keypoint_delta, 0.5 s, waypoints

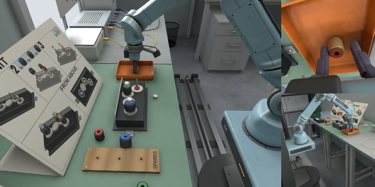R -28 459 719, -1 100 0, 3 0 100, 39. Camera 491, -1 64 77, 100 1 0

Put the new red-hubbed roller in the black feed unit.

R500480497500499500500499500
